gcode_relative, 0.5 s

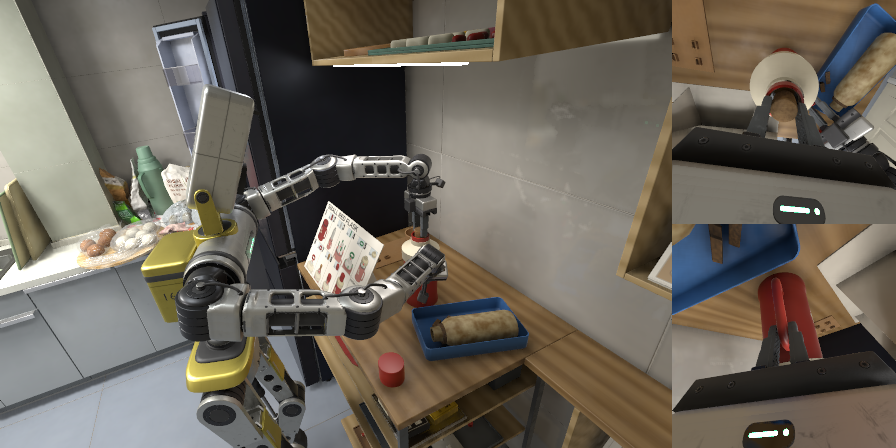R 577 88 962, 12 60 -79, -98 20 0, 14. L 596 176 1090, 0 0 -100, 23 -97 0, 34. Base. Camera 302 -752 1630, 3 89 -46, 99 -9 -12

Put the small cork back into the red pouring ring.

T1 G91 G1 X0.0 Y0.0 Z0.0 A0.0 B0.0 C0.0 S0.9
T2 G91 G1 X0.2 Y0.8 Z-9.4 A0.0 B0.0 C0.0 S23.8
